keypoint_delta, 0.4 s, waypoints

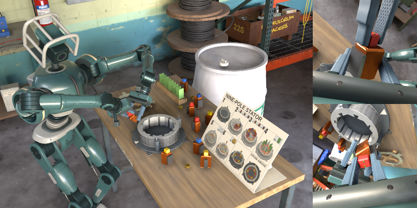R -176 896 1363, 37 71 60, -89 46 0, 25. L -162 932 1388, -38 71 -59, -85 -1 53, 55. Base. Camera 1130, -3 53 85, 100 5 0

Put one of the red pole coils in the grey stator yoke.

R500500500479511500522488500 L500500501508499493492498504 B500500500
